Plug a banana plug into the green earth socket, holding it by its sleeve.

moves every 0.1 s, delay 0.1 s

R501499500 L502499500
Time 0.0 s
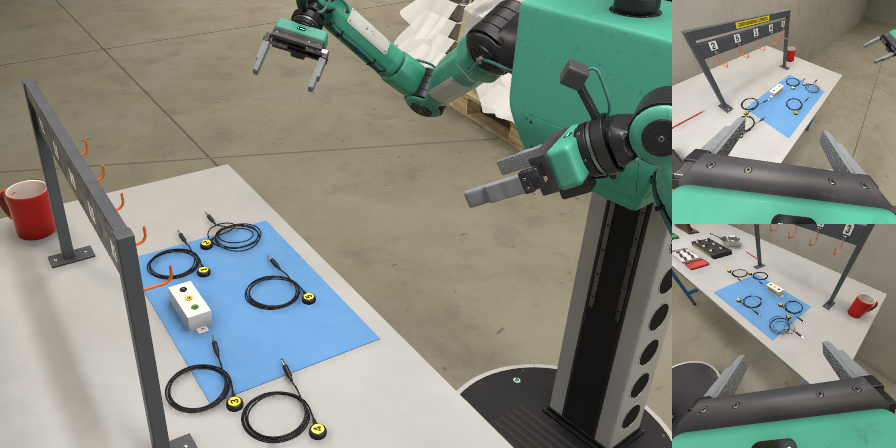C531 R475630615468558425405477522110e560659676 L550604454423551537548509587110e643652412

L500500501
L494502503501502500500
L484505508503505499500
L473508514504507498500e478501506
L463513521505509498500e474500507
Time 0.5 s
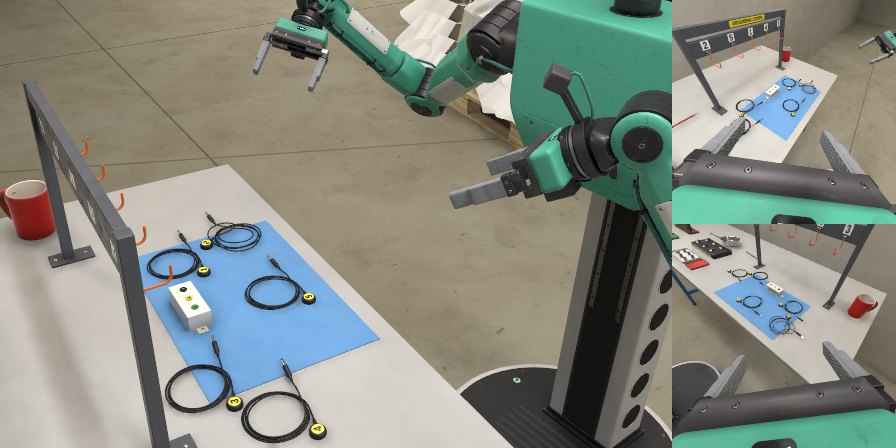C531 R475630616468558425405477522110e560659676 L545606456425551543553506585110e640653413

L454518529506511497500e466500511
L447525538506513496500e459500515
L442531548505514496500e454497519
L440538557504513495500e451495523
L442544563502513495500e450492526
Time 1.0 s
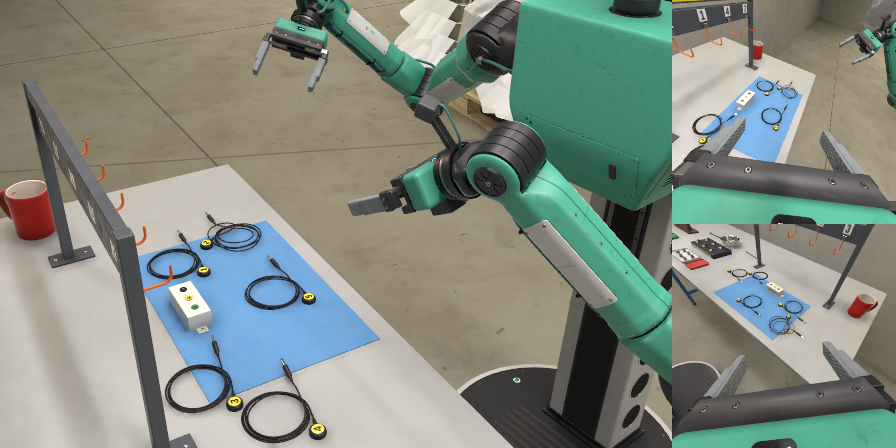C531 R475630615468558425405477522110e560659676 L512622480444551565572492569110e614651423

L447550567499512495500e451490528
L453554567496511496500e453487530
L459556563493509497500e457485531
L467556555492508498500e461484531
L474553546491507499500e466485530
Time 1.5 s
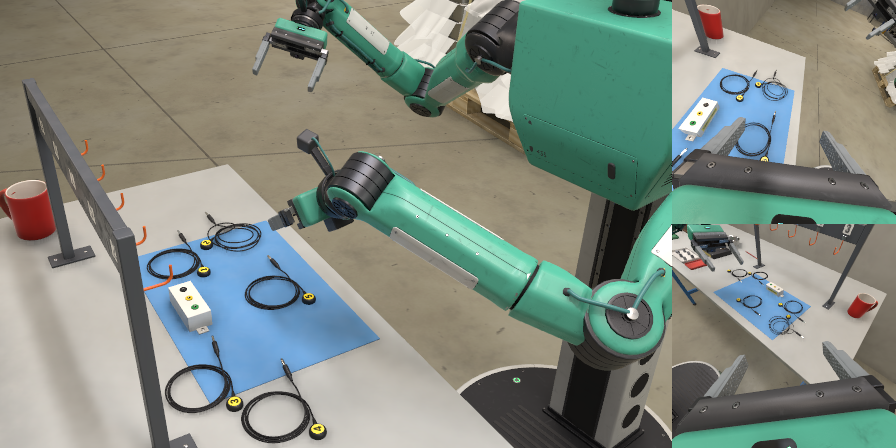C531 R475630616468558425405477522110e560659676 L487652514463561570584491553110e589644439

L479547536490505500500e471486528
R502498499 L484538527490504501500e477487524
L488529518492503502500e483489519
L492520510494502501500e489492514
L497510505e493495509
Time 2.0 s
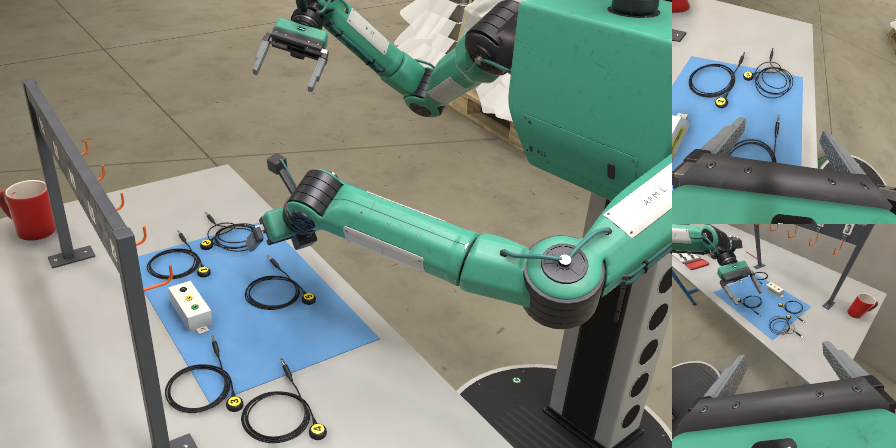C531 R475630615468558425405477522110e560659676 L478671527467571563588498548110e579639449

L500503502498500501500
hold
L501498500500500500500
L501498499
L501500500500500500460
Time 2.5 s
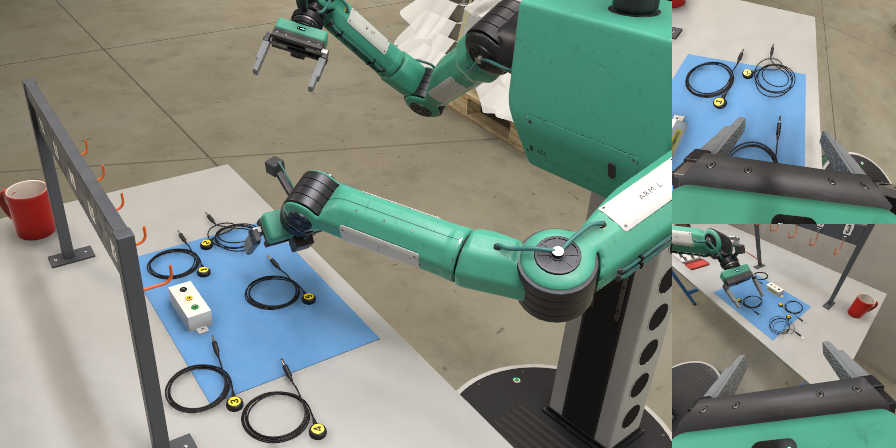C531 R475630615468558425405477522110e560659676 L477673528467572561588500547110e578637451

L500505502500499500460
L498509504500499500460
L496512504500498501460
L496514504500498501460
L497515504500498500479
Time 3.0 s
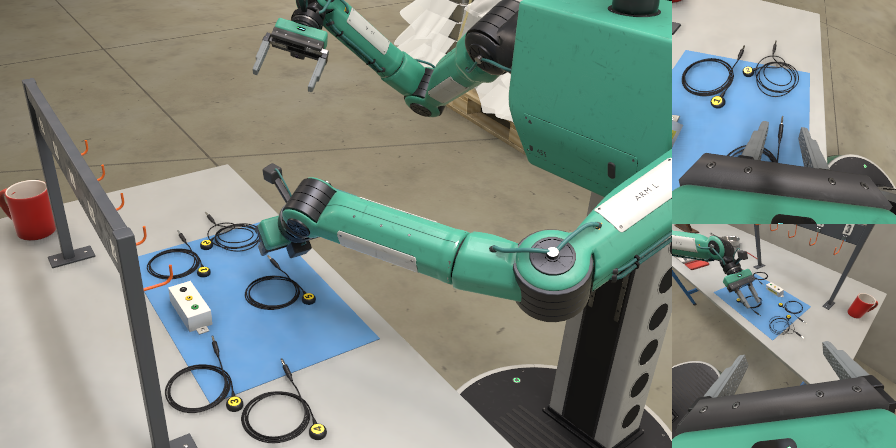C531 R475630615468558425405477522110e560659676 L475678529466572560587500549034e577639453

L498515504
L499513502500499500500
L500509500
L501506500
L502504500
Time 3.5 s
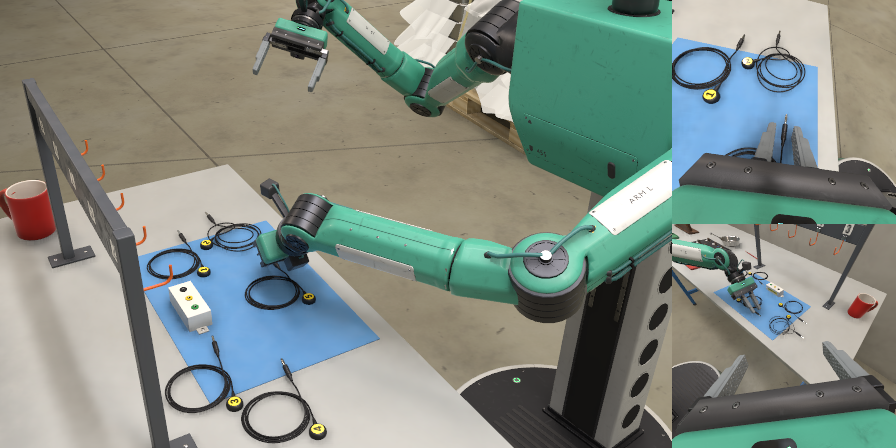C531 R475630615468558425405477522110e560659676 L474685530465572560586500551024e577642456

L502502500
hold
L501499500
L501499500
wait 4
L502498500
L503497500
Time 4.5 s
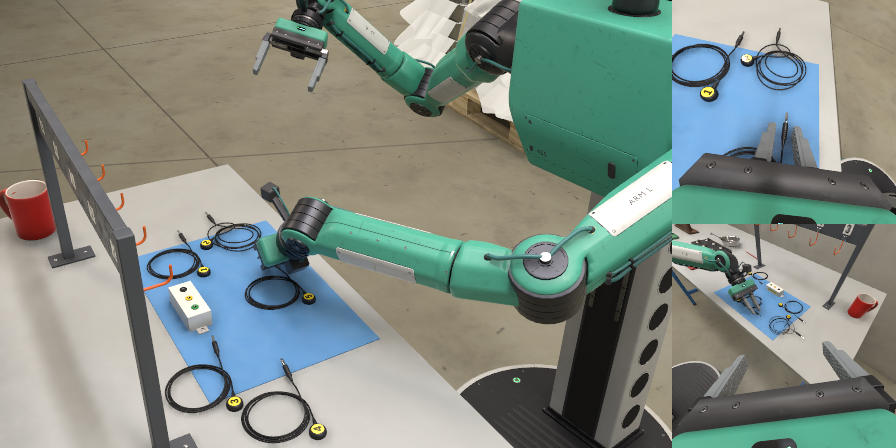C531 R475630615468558425405477522110e560659676 L474686530465572560586500551024e577643457

hold
hold
L501499499500500500476
hold
hold
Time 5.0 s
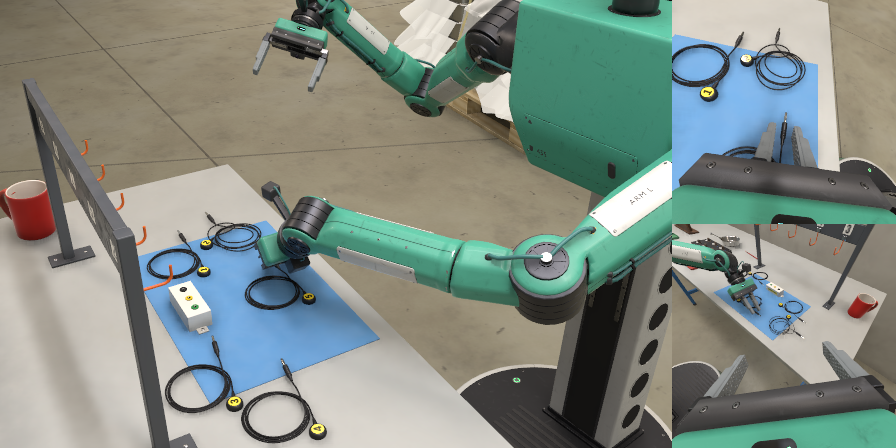C531 R475630615468558425405477522110e560659676 L474686530465572560586500551014e577643456

hold
hold
L501497499498501501500
L500493497496504503500
L500488494493507505500
L499485489489509507500
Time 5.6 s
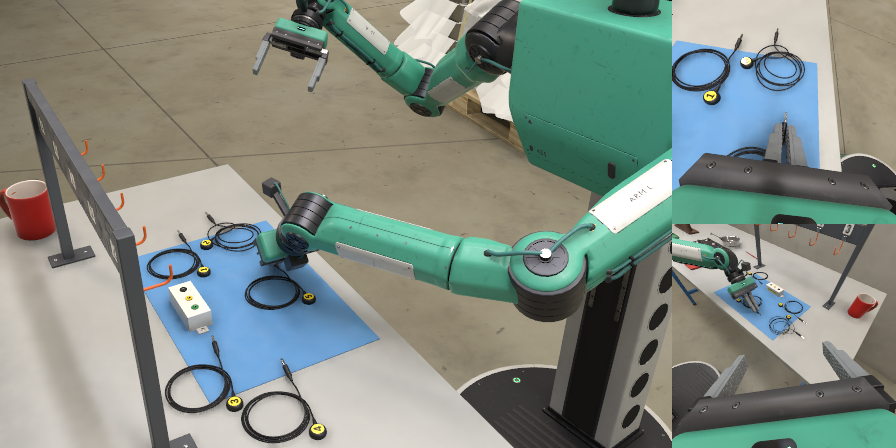C531 R475630615468558425405477522110e560659676 L474684530465574558588504547007e577641456

L499484484487510508500
L500486481488511508500
L500487478488511507500
L500487476487511507500
L500488475487510507500
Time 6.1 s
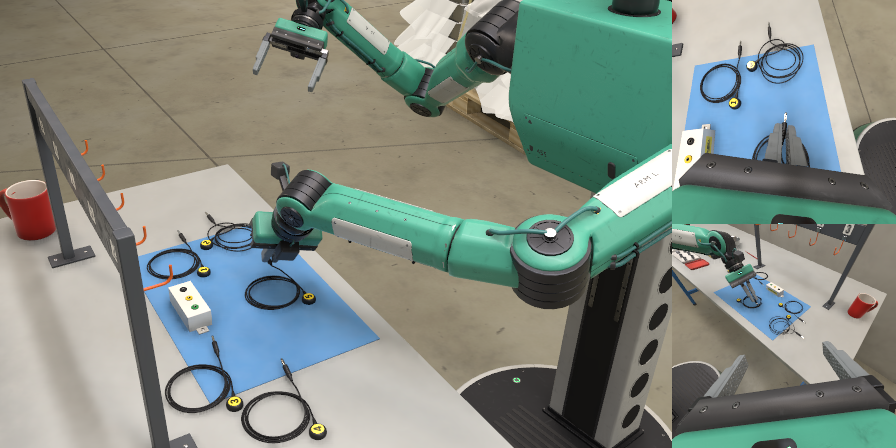C531 R475630615468558425405477522110e560659676 L473676518465582545593528522007e575630450

L500490473487510507500
L500490472487510507500
L499491472487510507500
L498492471487510507500
L498492472487511507500
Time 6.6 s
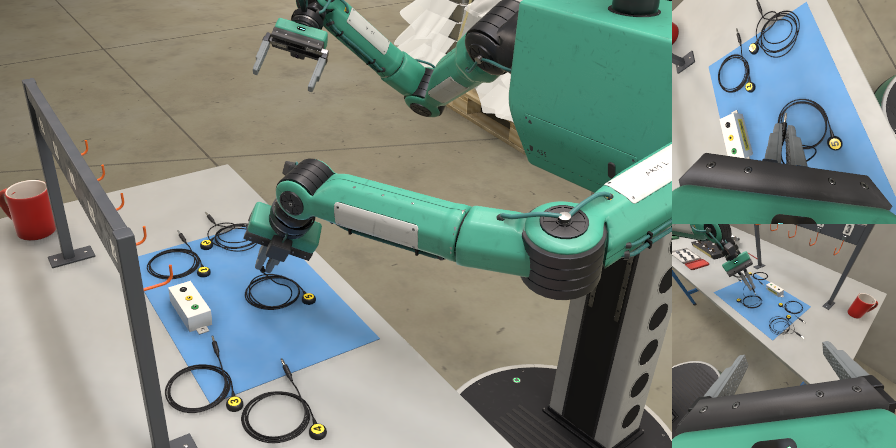C531 R475630615468558425405477522110e560659676 L472671503461587531591542496007e577622444

L498493472487511507500
L497494473486510507500
L496495475486510506500
L495495476487510506500
L494495478487510506500
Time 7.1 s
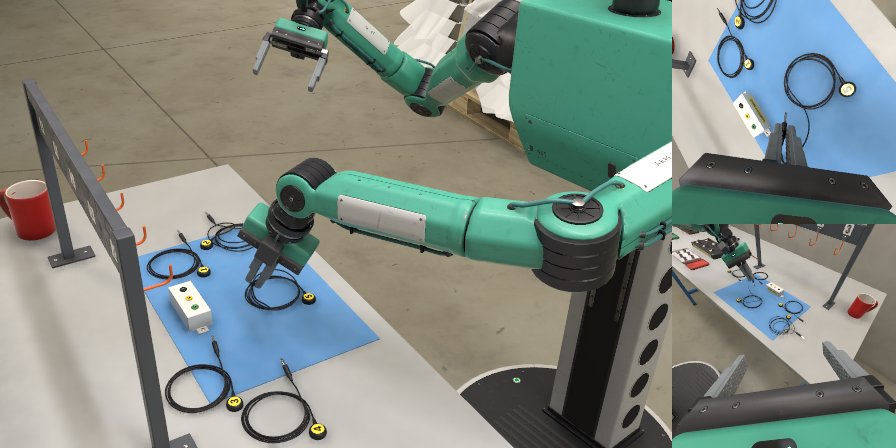C531 R475630615468558425405477522110e560659676 L469668489456588516581547466007e578616440

L494496480486510506500
L492496483486510506500
L492497485486510506500
L491498488486510506500
L491498490486511505500
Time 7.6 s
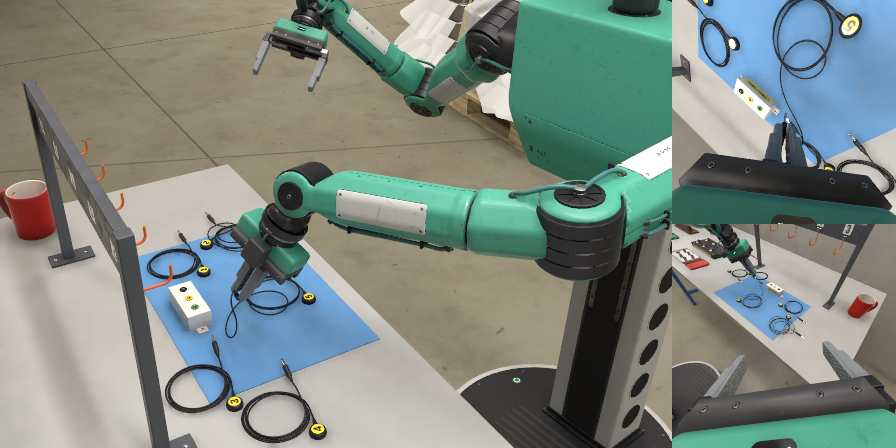C531 R475630615468558425405477522110e560659676 L464667480448586502567542439007e577612440

L490497494487511505500
L489498497487510505500
L489499500486510505500
L489499503486511505500
L488498505487511505500
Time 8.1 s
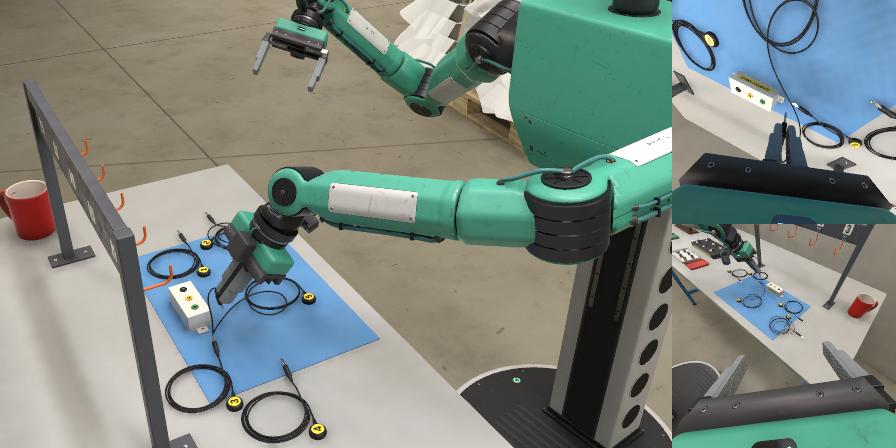C531 R475630615468558425405477522110e560659676 L458667478442581493551530420007e575610443

L488498508487511504500
L489499511487511504500
L489499514487512505500
L491499514488511504500
L493499514489509503500
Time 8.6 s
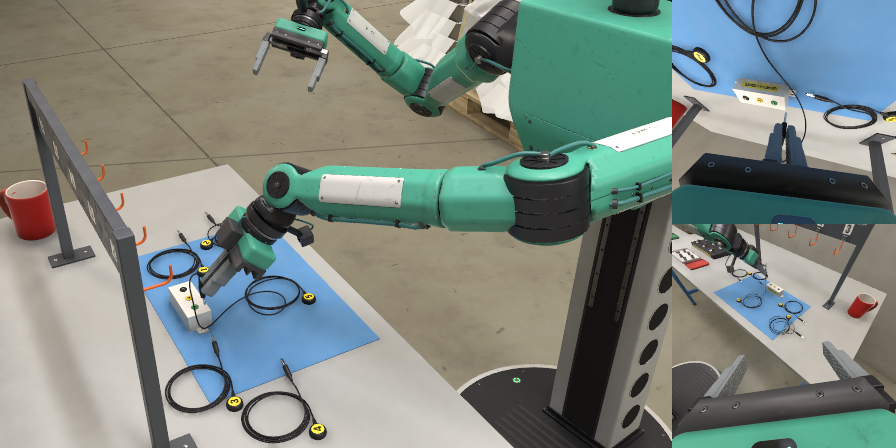C531 R475630615468558425405477522110e560659676 L451667484434574487530511405007e571608450

L495499512492507503500
L497499509495505502500
L500499504497503501500
L501499502
hold
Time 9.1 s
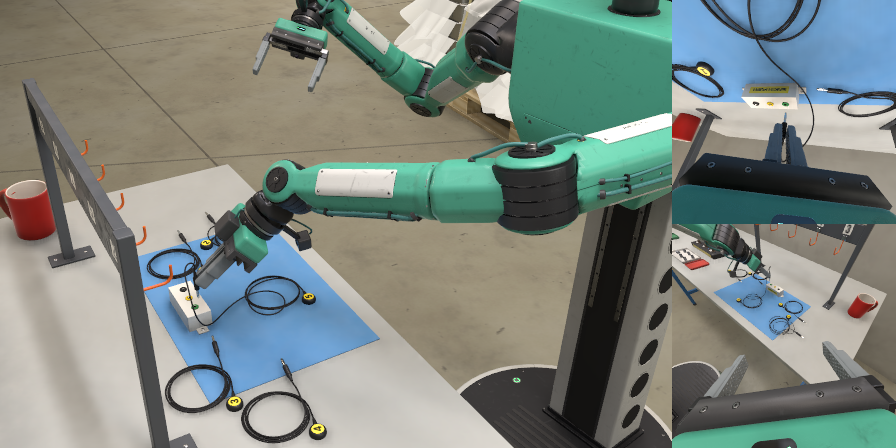C531 R475630615468558425405477522110e560659676 L448667489430570485521500402007e568607455

hold
hold
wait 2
L499501499
L497505499
L497507500
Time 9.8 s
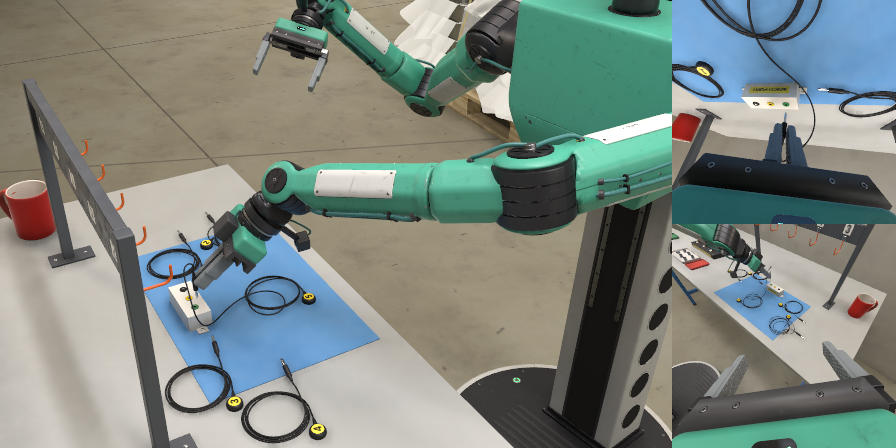C531 R475630615468558425405477522110e560659676 L448668489430570485521500402007e568608456

L499506500500500501500
hold
L501500500
hold
L502499501
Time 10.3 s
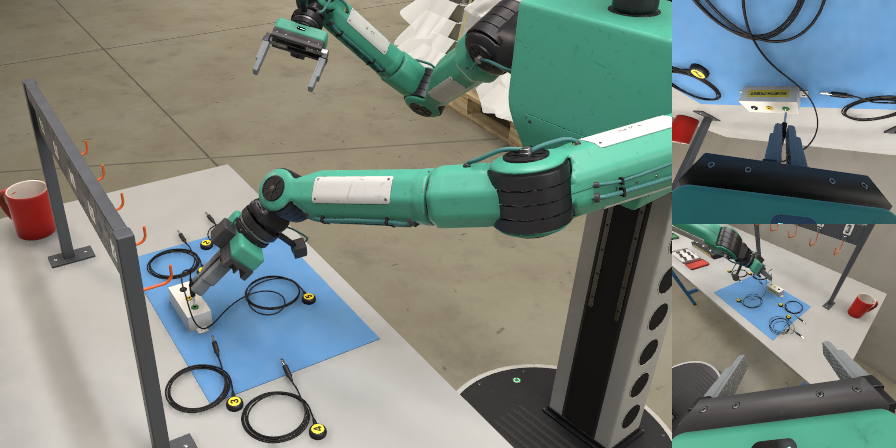C531 R475630615468558425405477522110e560659676 L447670488429569485521500402007e567610457

hold
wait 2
L502500500
L502502501
L502503501
L502503500
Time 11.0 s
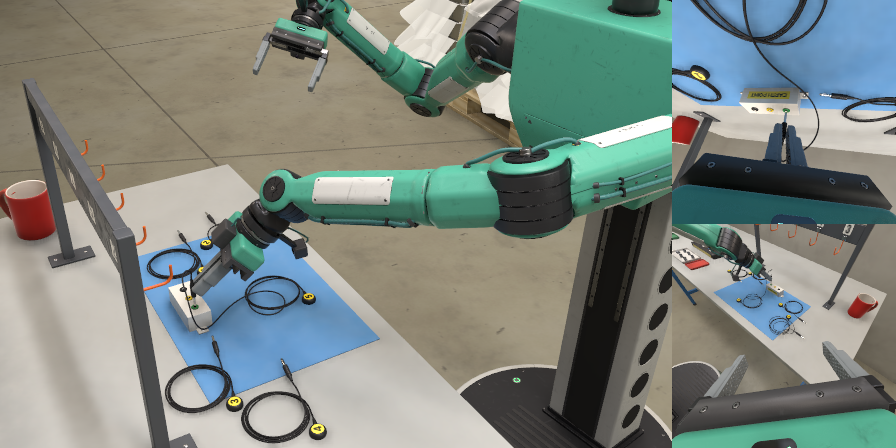C531 R475630615468558425405477522110e560659676 L447671489429569485521500402007e567610458

L502503499
L502503500
hold
hold
L501503500
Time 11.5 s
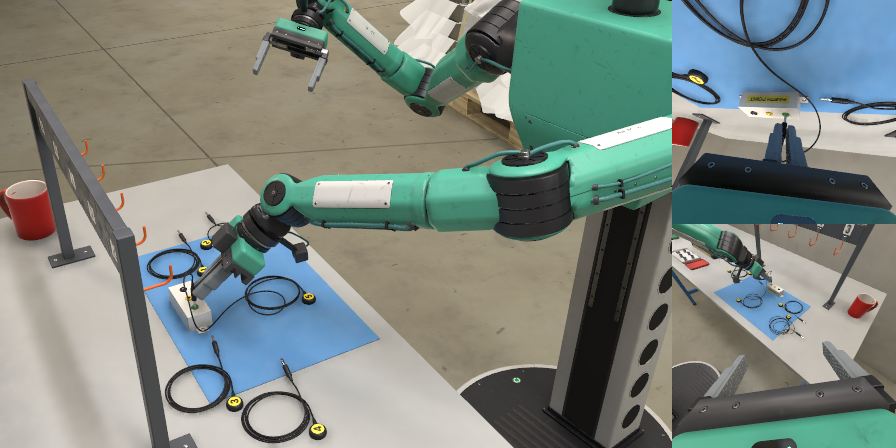C531 R475630615468558425405477522110e560659676 L447672489429569485521500402007e567611458

L501506500
L502509500
L502510500
L502509500
L502511500
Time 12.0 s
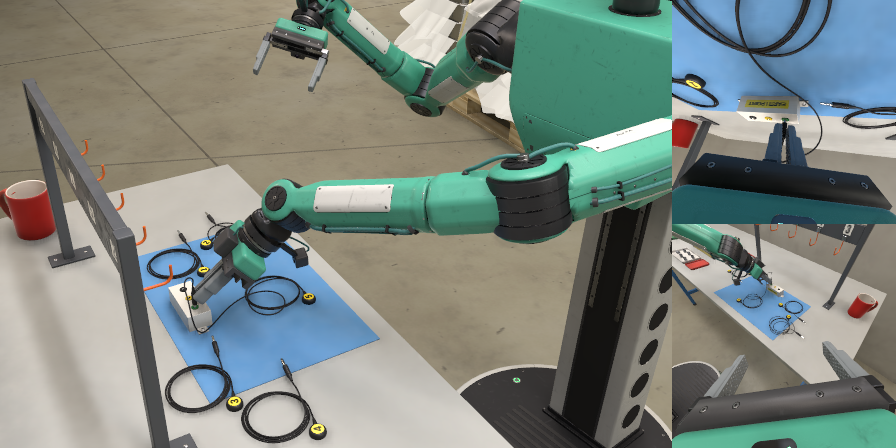C531 R475630615468558425405477522110e560659676 L447675489428568485521500402007e567613458

L502512500
L502511500
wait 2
L502505500
L502501500
L502498500
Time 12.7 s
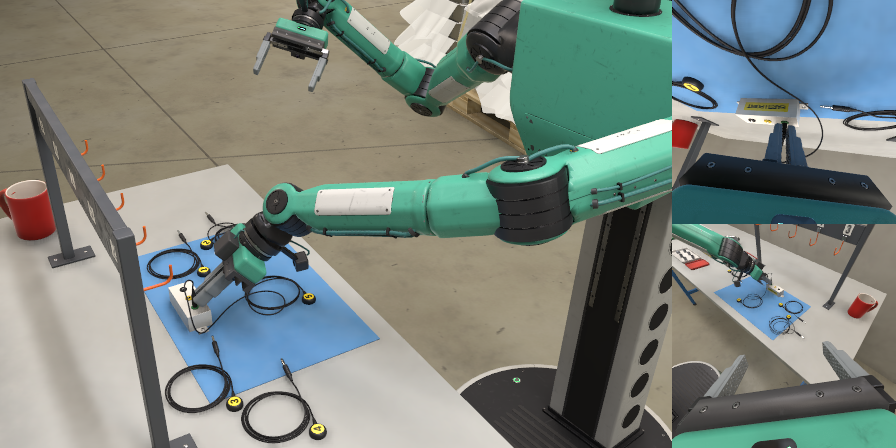C531 R475630615468558425405477522110e560659676 L447676489428568485520500402007e567613459

L502496500
hold
hold
L502496500500500500521
hold
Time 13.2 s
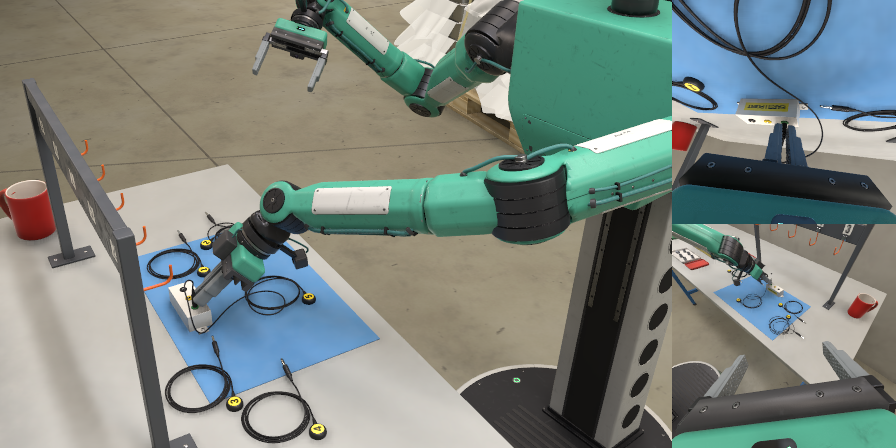C531 R475630615468558425405477522110e560659676 L447676489430570485521500402007e567613459

hold
hold
L503497500
L507492501
L513484502
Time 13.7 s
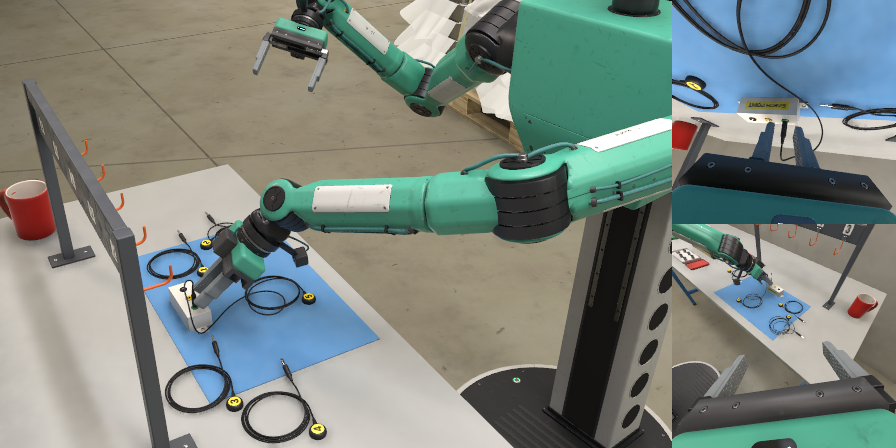C531 R475630615468558425405477522110e560659676 L447675489430570485521500402028e567612458

L520476503
L524470503500500500522
L527466505
L527466505500500500540
L524470504500500500540
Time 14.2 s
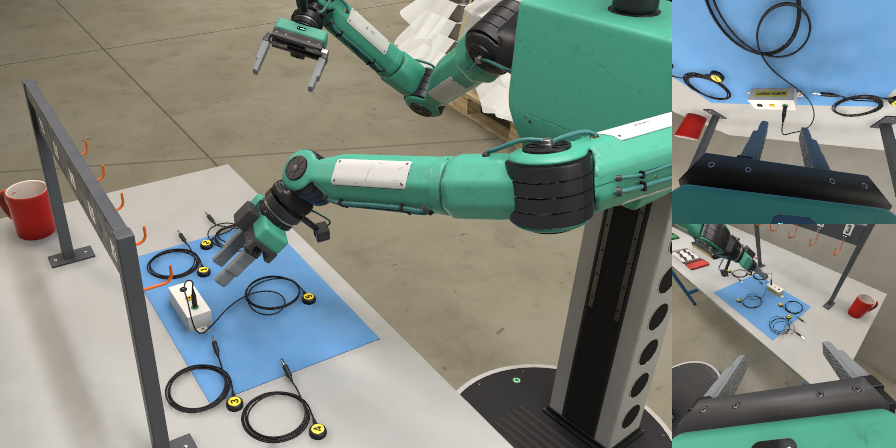C531 R475630615468558425405477522110e560659676 L457662491430569485521500402050e571602449

L519477503500500500540
L513484502
L508490501
L504495501
hold
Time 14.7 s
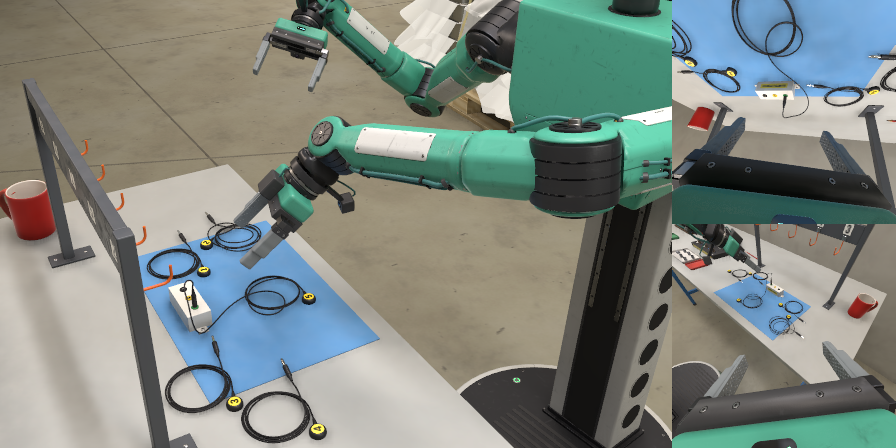C531 R475630615468558425405477522110e560659676 L466651493430569485521500402110e575594443

hold
hold
hold
hold
hold
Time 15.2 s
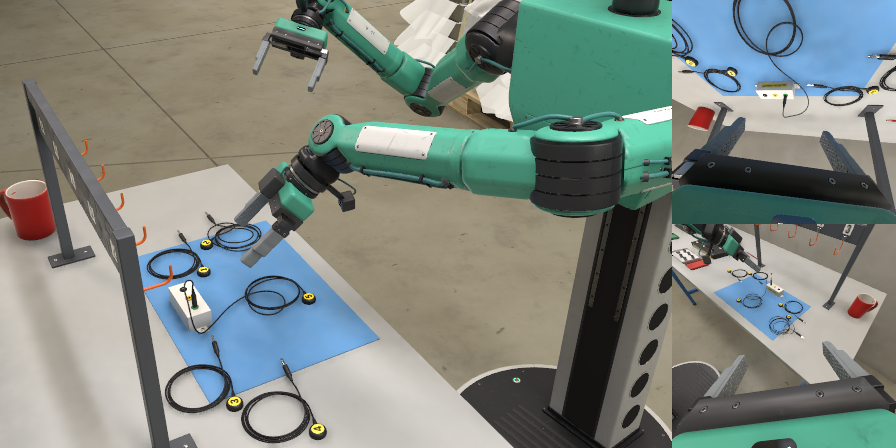C531 R475630615468558425405477522110e560659676 L466651493430569485521500402110e575594443

hold
hold
hold
hold
hold
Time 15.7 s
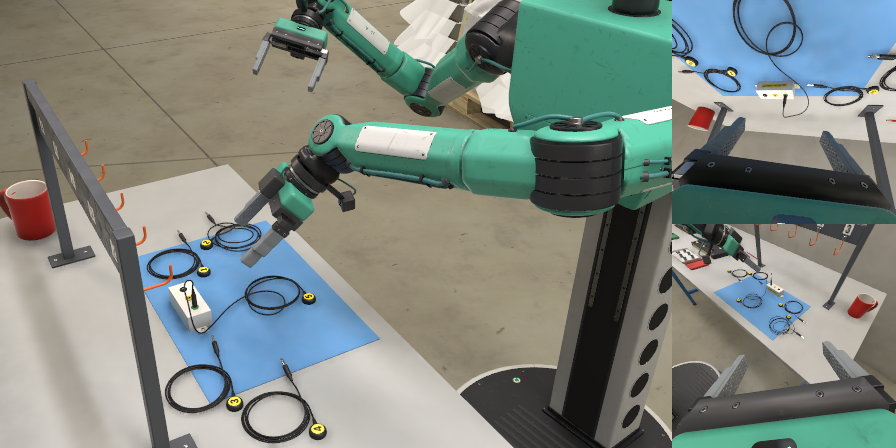C531 R475630615468558425405477522110e560659676 L466651493430569485521500402110e575594443

done
